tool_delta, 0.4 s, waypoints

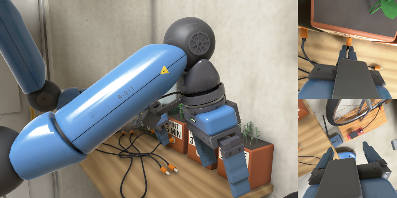R 124 210 410, 29 95 8, 24 0 -97, 94. L 56 351 928, 32 93 19, 51 0 -86, 11. Base. Camera 396, 0 20 98, 100 0 0

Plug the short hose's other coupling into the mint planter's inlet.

R504499504500499500500 L521500506500503500499
